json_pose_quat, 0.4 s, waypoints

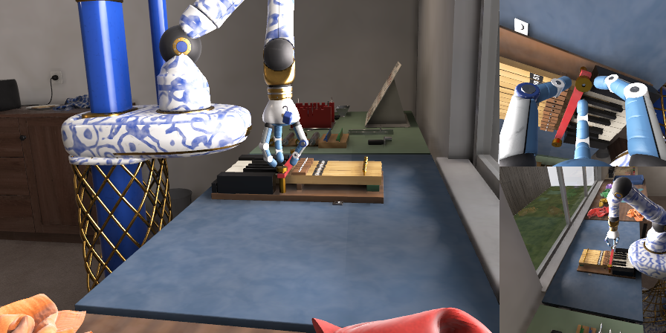R 345 -115 864, 0 0 -100, -99 17 0, 39, tips 0 -27 146, 24 14 146, -24 14 146. Base. Camera 565 -1319 1137, -24 94 -23, 97 23 -5
{"arm": {"position": [0.345, -0.115, 0.864], "rotation": [0.002, 0.645, -0.764, -0.002], "gripper": 0.039, "thumb": [0.000, -0.027, 0.146], "index": [0.024, 0.014, 0.146], "middle": [-0.024, 0.014, 0.146]}, "base": [0.000, 0.000, 0.000]}

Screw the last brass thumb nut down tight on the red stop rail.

{"arm": {"position": [0.345, -0.115, 0.849], "gripper": 0.043, "thumb": [0.000, -0.029, 0.147], "index": [0.025, 0.015, 0.147], "middle": [-0.025, 0.015, 0.147]}}
